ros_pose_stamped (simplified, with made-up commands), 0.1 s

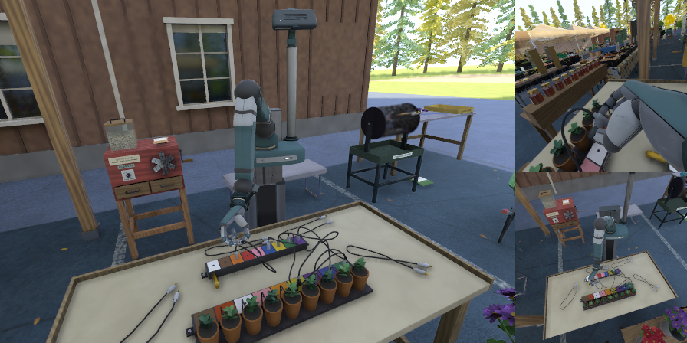R 666 -177 213, 76 31 -57, 41 -91 5, 2, tips 19 34 106, 18 57 108, 6 46 63. Base. Camera 1317 -181 712, -93 10 -37, 13 99 -5
pose: {position: {x: 0.6657, y: -0.1766, z: 0.2125}, orientation: {x: -0.865, y: -0.196, z: -0.455, w: 0.075}}
gripper: {position: 0.0021}
thumb: {thumb_x: 0.0191, thumb_y: 0.0340, thumb_z: 0.1063}
index: {index_x: 0.0184, index_y: 0.0567, index_z: 0.1079}
middle: {middle_x: 0.0063, middle_y: 0.0456, middle_z: 0.0626}
base: {forward: 0.0000, left: 0.0000, turn_left: 0.000}

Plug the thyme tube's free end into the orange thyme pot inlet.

pose: {position: {x: 0.6673, y: -0.1248, z: 0.1958}, orientation: {x: -0.852, y: -0.202, z: -0.469, w: 0.112}}
gripper: {position: 0.0002}
thumb: {thumb_x: 0.0193, thumb_y: 0.0444, thumb_z: 0.1012}
index: {index_x: 0.0204, index_y: 0.0462, index_z: 0.1019}
middle: {middle_x: 0.0064, middle_y: 0.0456, middle_z: 0.0620}
